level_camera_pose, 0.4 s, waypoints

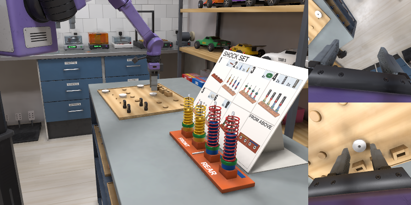R -4 346 1304, 0 100 0, -12 0 99, 50. L -464 67 1484, 0 100 0, -88 0 48, 94. Base. Camera 1220, 0 31 95, 100 0 0
R499586576500600500488500599050 L384517621500600500412500548094 B500500500

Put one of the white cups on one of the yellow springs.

R499594576
